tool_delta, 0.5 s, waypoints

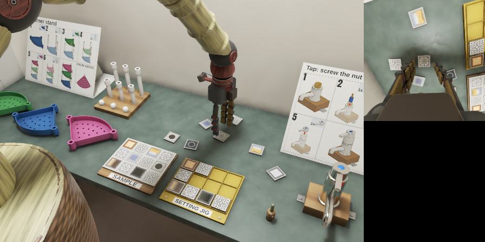R 97 713 823, 1 100 0, -62 0 -78, 56. Camera 773, -4 64 77, 100 6 0

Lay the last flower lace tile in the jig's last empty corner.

R501499530500499502500
